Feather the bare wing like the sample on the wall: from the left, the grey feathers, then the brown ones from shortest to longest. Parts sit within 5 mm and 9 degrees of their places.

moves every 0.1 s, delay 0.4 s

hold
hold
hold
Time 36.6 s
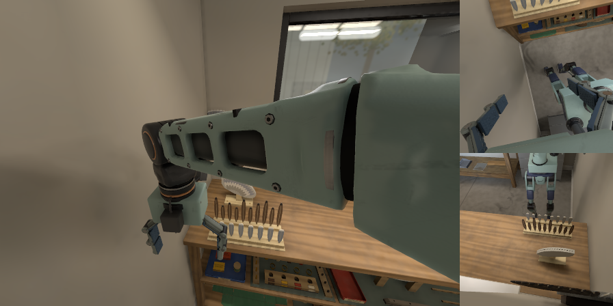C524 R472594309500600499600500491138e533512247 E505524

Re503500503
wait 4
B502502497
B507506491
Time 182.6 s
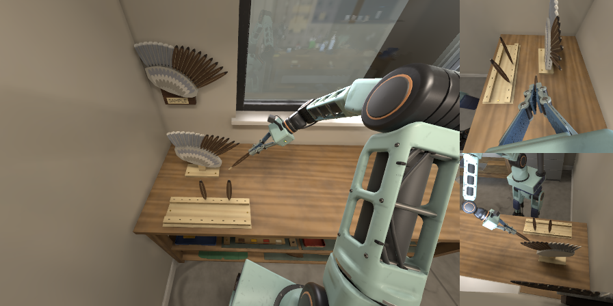C545 R523627376431573504483479596002e563531299 E524545

R487500524502498506500
R485502514501500503500
R490503506
R496501502
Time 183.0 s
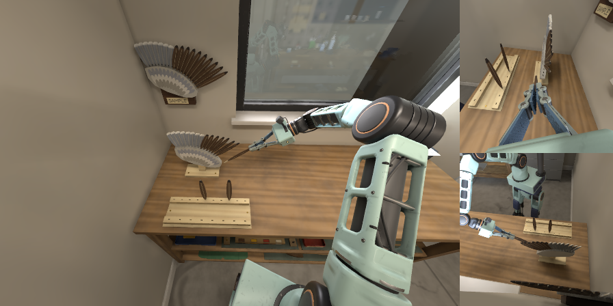C545 R524629385417556501481470593002e572547308 E524545

hold
hold
hold
R498501500
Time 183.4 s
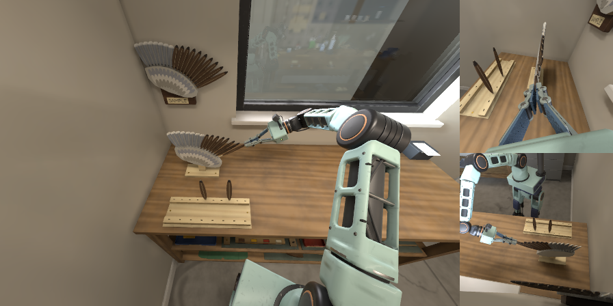C545 R519629392414551500481467592002e572555313 E524545

R497501500
R496502500
R496502500
R495503500
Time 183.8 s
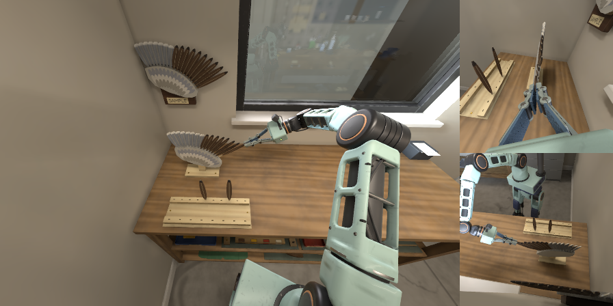C545 R519629392414551501481467592002e571554313 E524545

R495504500
R496503500
hold
hold
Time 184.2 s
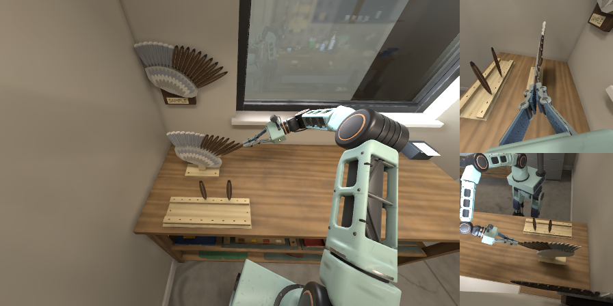C545 R517630392414551501481467592002e571555313 E524545

hold
R493505500e494500502
R487509500
R488509501
R494504501500500500524
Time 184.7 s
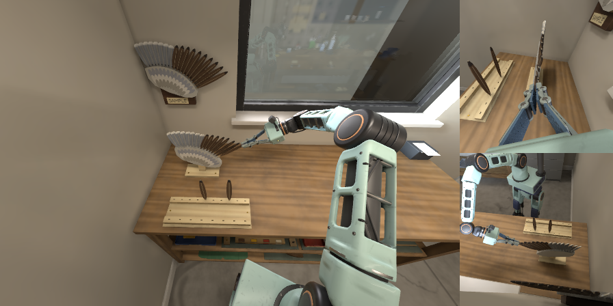C545 R516631392414551501481467592002e570555314 E524545

hold
hold
hold
hold
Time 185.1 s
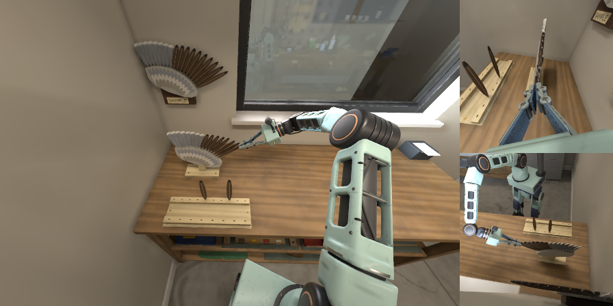C545 R512633392414551500481467592002e569555315 E524545

hold
hold
hold
R508497500
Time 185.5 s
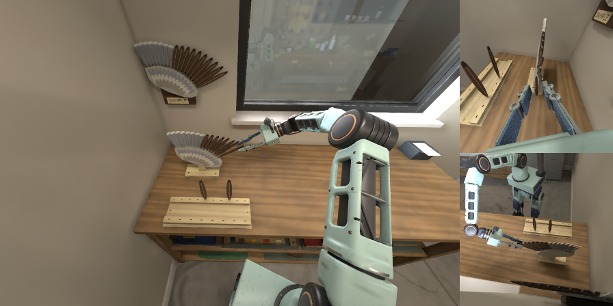C545 R511634392414551500481467592030e568556315 E524545

R517492499
R523489490
R522488478500501499500
R507491465499502496500
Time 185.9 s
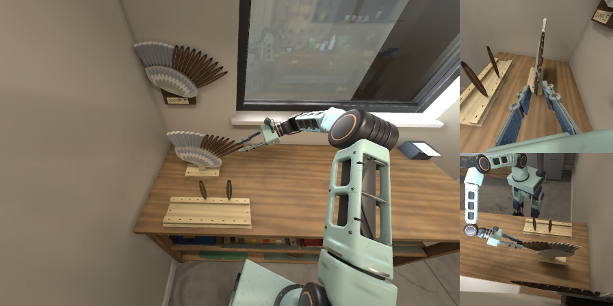C545 R512634392414551500481467592030e568556315 E524545

R489495458498502493500
R475497462497504488500
R469496470496505485500
R466495475495506483500
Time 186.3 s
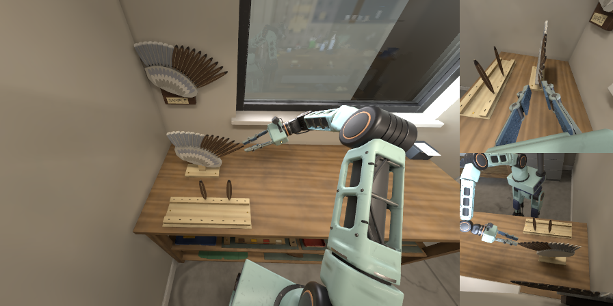C545 R520630387414551501482467593030e572550310 E524545

R467495478495506483500
R467495479495506483500
R467495480495506483500
R466495479495506483500
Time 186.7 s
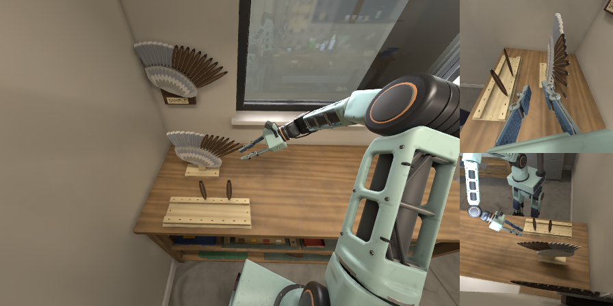C545 R511628372423564504483473595030e564531298 E524545

R466495479496506484500
R467495479496506484500
R467496479495506483500
R466496479495507483500
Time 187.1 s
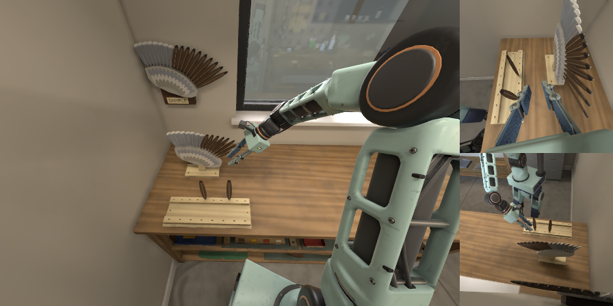C545 R497626362443582505488485598030e547518288 E524545

R467497479496507484500
R469505479496507484500
R472515482496506486500e466509505
R482525489498504492500
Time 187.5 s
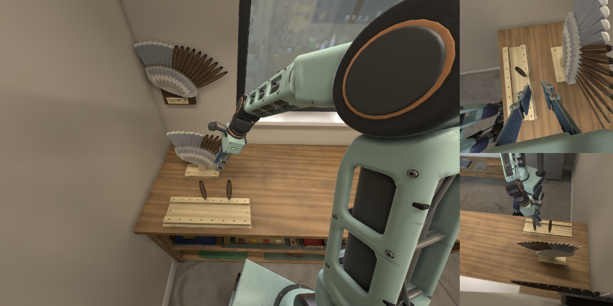C545 R482624353465594504494494600030e532513280 E524545

R493531495499501497500
R500528499
R500521501
R500510500
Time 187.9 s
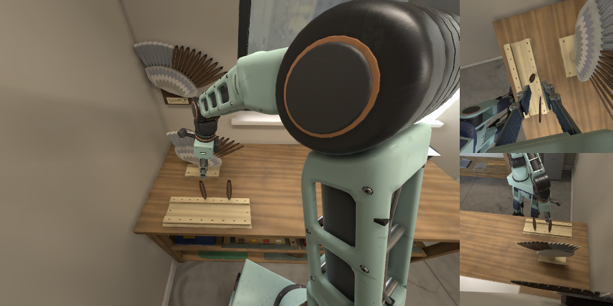C545 R469626345488599500503501600030e518515279 E524545

hold
hold
R500500500
R500500500500500500470
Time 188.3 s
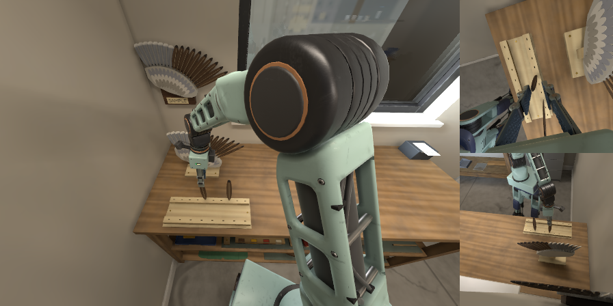C545 R467638343491600499504501600030e513519284 E524545

R500500500
hold
hold
hold
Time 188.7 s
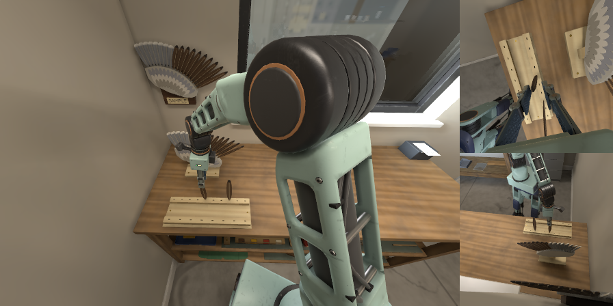C545 R467639343491600499504501600030e513519284 E524545

hold
R500499500
R500491500
R500480502
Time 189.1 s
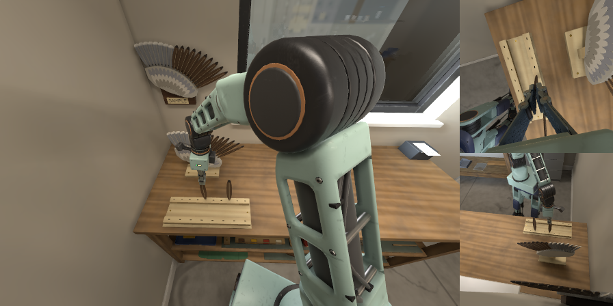C545 R467639343491600499504501600002e513519284 E524545

R501470511
R502466521
R507468531501499502500
R514473536502498506500
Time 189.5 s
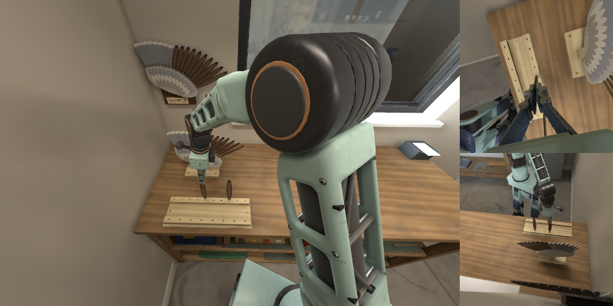C545 R467636343491600499504501600002e514518283 E524545

R525487532502497511500
R534501524503495515500
R538509518505494517500
R539510516505494517500
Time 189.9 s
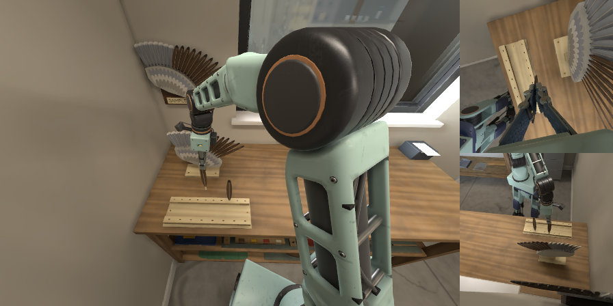C545 R469622354489599500503500600002e517517283 E524545

R538511516504494517500
R537511517504494517500e537510515
R538511516504493517500e539515518
R538511515505493517500e541520519
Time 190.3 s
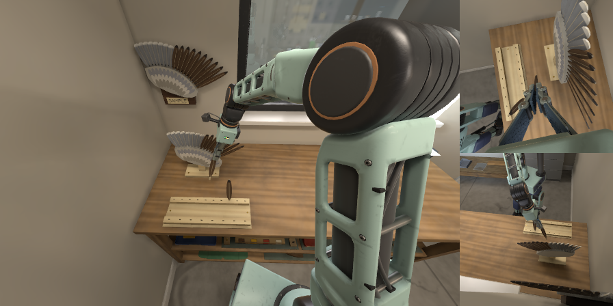C545 R484622364467594504496494600002e529517286 E524545

R539511516505494517500
R538511516504494517500
R537511516504494517500
R536511516504494517500
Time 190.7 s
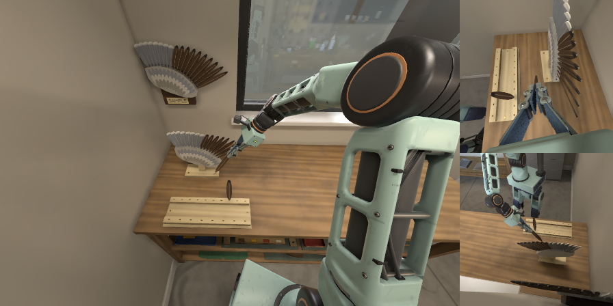C545 R500627371443582505489486598002e546521292 E524545

R536510516504494517500
R533509518505495517500
R520505524504496514500
R505502528502497509500
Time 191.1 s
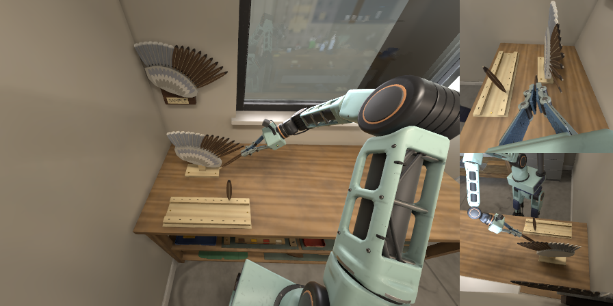C545 R516631378424565504485476596002e565534301 E524545

R492501521501498504500
R488502511
R491501504
R496500501500501500500
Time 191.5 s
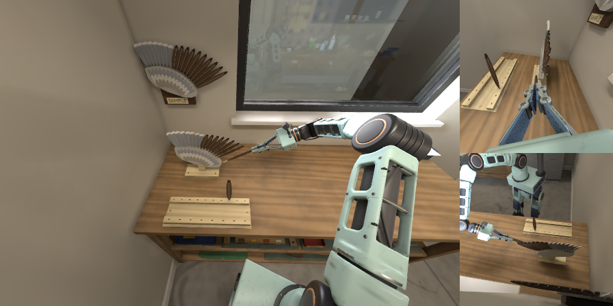C545 R528634387411546501484467593002e579556309 E524545

hold
hold
R499501501
R497502501
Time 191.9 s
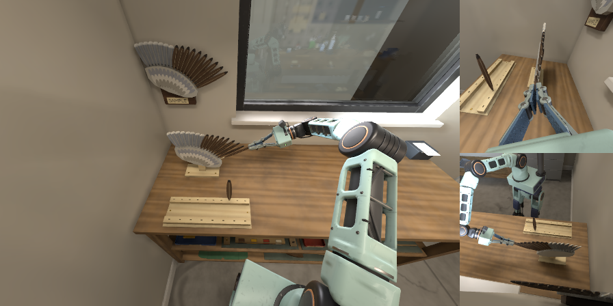C545 R525634391410544500483466592002e578563314 E524545

R496502501
R496502501
R495503500
R495503500
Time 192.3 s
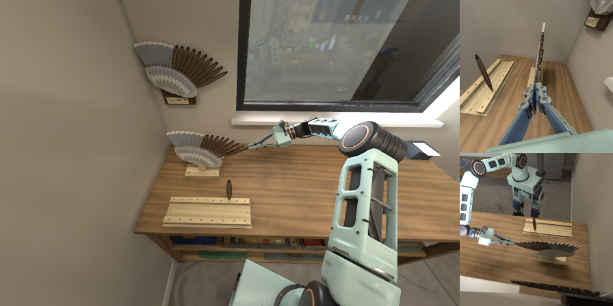C545 R524634392410544500484466593002e578563314 E524545

R496502500
hold
hold
hold
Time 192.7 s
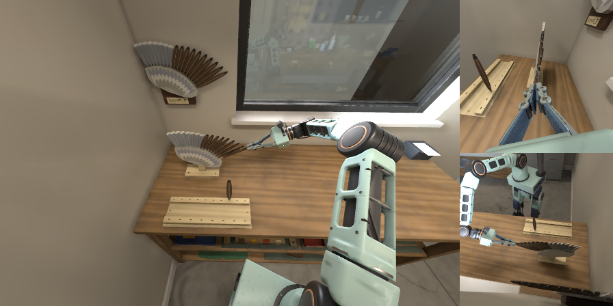C545 R523636392410544500484466593002e577564314 E524545

R493505500
R486509500
R487508500
R493503501500500500524
hold
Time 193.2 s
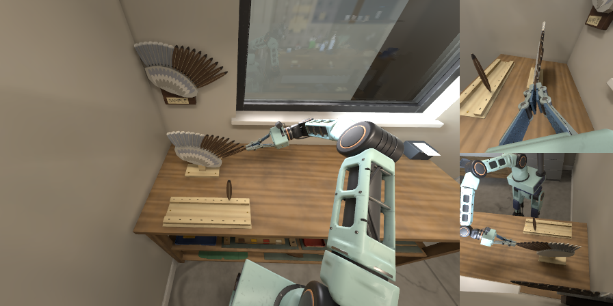C545 R522636392410544500484466593002e577564314 E524545

hold
hold
hold
R501500500
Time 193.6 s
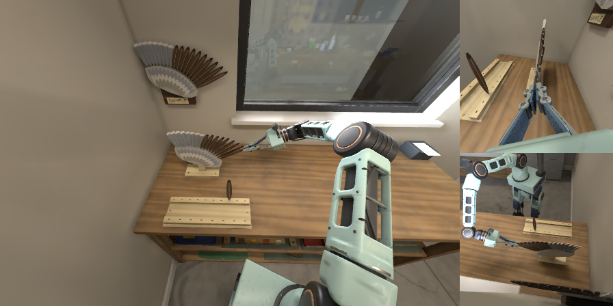C545 R517638392410543500484466593004e575565316 E524545

hold
hold
hold
R509497500
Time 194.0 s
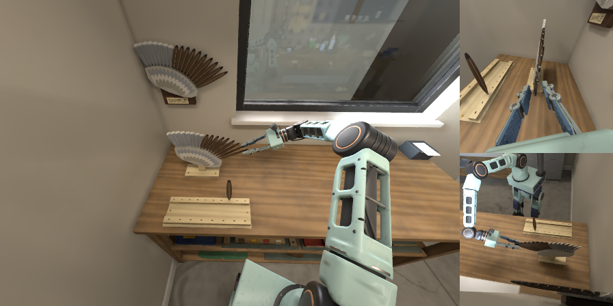C545 R517639392410544500484466593030e575565316 E524545

R518493499
R524491489
R522490476e511477484
R509491465499502496500
R494493459498503490500
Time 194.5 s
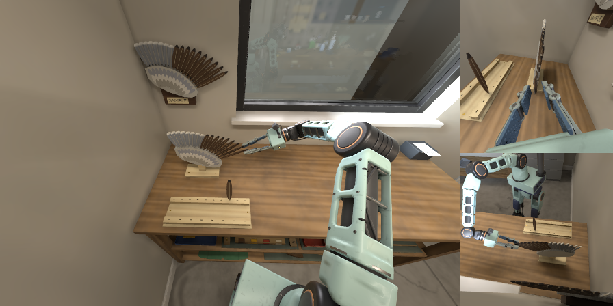C545 R520638392410544500484466593030e576565315 E524545

R485494462496504486500
R484493469495505484500
R483493476495505483500
R482492479495505482500
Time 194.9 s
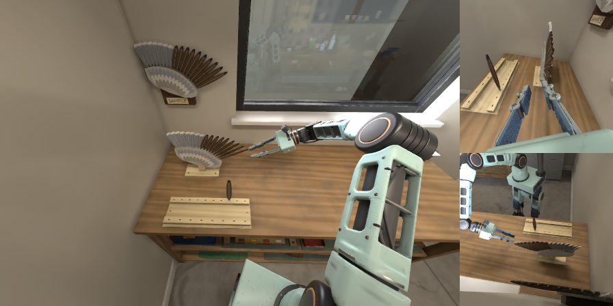C545 R526634381412547502485467593030e580554308 E524545

R482492480495506482500
R482492479496506483500
R483492479496505483500
R483492480495505483500
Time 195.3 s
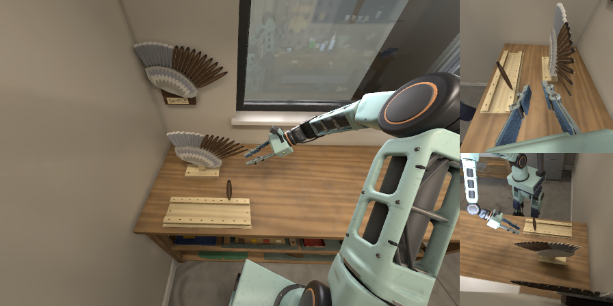C545 R518631368426567505486477596030e570532297 E524545

R482492481495506483500
R482493480495506483500
R482493480495506483500
R483494480495506483500
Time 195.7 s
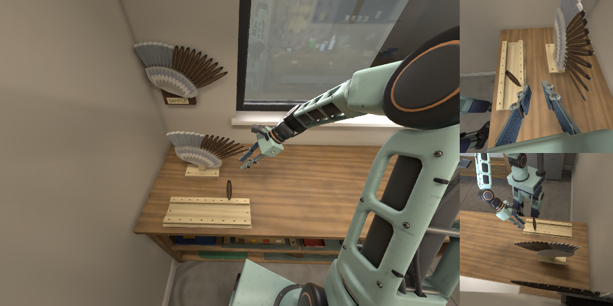C545 R511628359446584506490487599030e553518285 E524545

R483498480496506483500
R484504481496506484500
R488516486497504489500
R493526493498502494500
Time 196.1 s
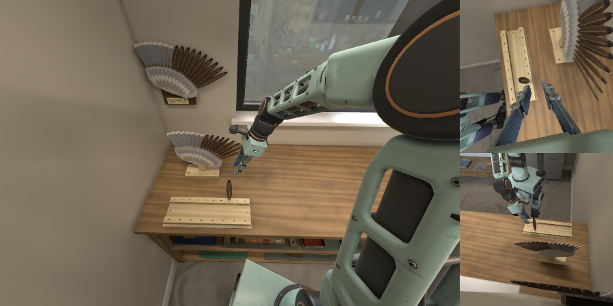C545 R503625350470595503497496600030e539511276 E524545

R497527497
R499520499
R500510499500500500500
hold
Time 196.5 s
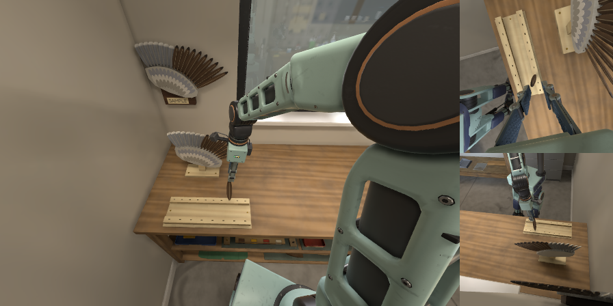C545 R497629343490599500504500600030e531510274 E524545

R500500500
hold
R500500500500500500470
R500500500
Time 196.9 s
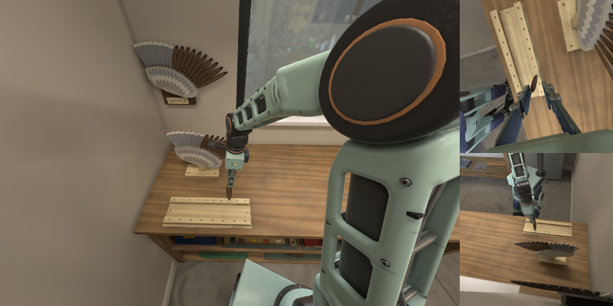C545 R497637342491600499504501600030e529513279 E524545

hold
hold
hold
hold
R500499500
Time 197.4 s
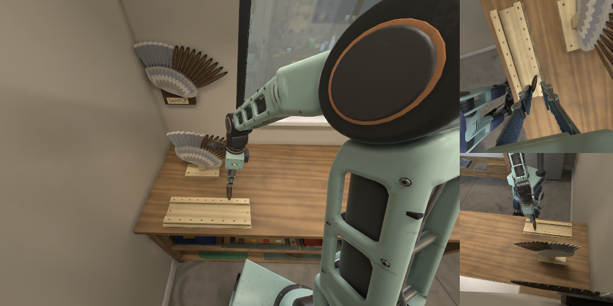C545 R497637342491600499504501600019e529513279 E524545

R500491500
R500482502
R501473509
R502467519
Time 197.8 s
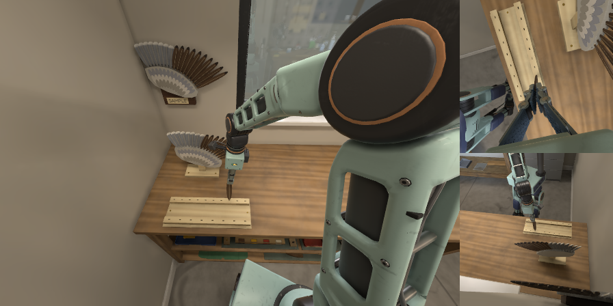C545 R497637342491600499504501600002e529513279 E524545

R504467530500500502500
R508474535501498506500
R514489532503496511500
R519503525504495515500
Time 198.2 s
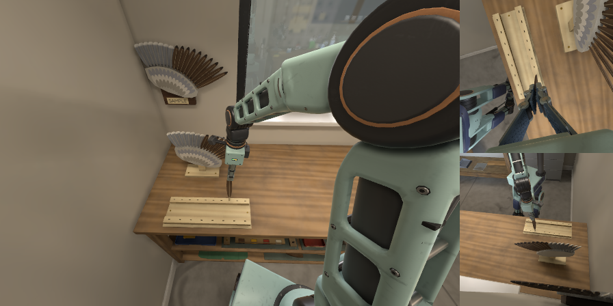C545 R497629344491600499504501600002e530511276 E524545

R521510519505495516500
R522513516505495517500e524507512
R522515515504495517500e526511515
R521515515504495516500e531515518
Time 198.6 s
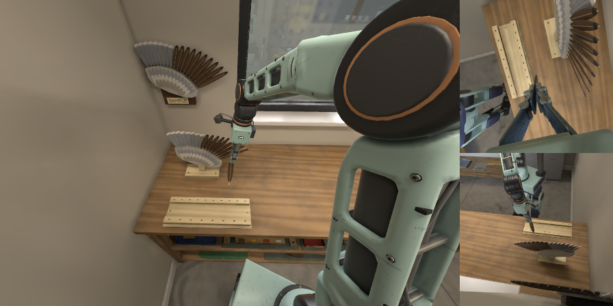C545 R501619357483598501501500600002e534513280 E524545

R522515515505495516500
R521514514505495516500
R521514514504494517500
R521514515504494517500
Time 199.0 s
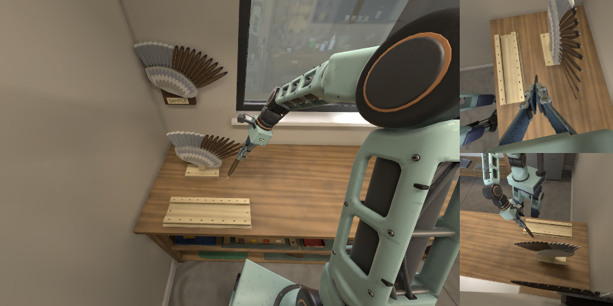C545 R510624365458591505494492600002e545516286 E524545

R521515515504495517500
R520514514504495516500
R520514514505495516500
R520514514505495516500
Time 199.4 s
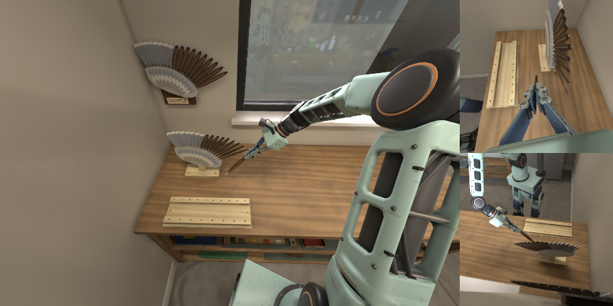C545 R519630371437578506489484598002e561526294 E524545

R519513516504495516500
R515511518504496515500
R506506523503497513500
R496501526502498509500
